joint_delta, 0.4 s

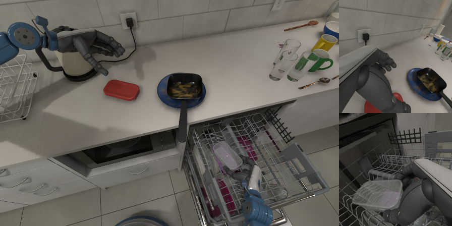R joints 0 18 -14 84 -152 21 -129, 724 -207 636, 37 66 -65, 87 -50 -1, 71, tips 21 15 177, 34 108 178, 9 107 178, -15 61 79, -31 59 72. L joints -6 71 7 110 93 -41 39, 681 439 1089, 17 -74 -65, -97 -22 0, 118, tips 21 3 176, 30 -136 178, 6 -136 178, -18 -137 173, -39 -136 151. Torso joints 445. Camera 310 -47 1533, 49 28 -83, 50 -87 0

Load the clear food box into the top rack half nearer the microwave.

R500486509486503495479485t502523498i499491499m500488497r500500500l501500500 L501500500499501500499501t500501500i500500500m500500500r500500500l500499500
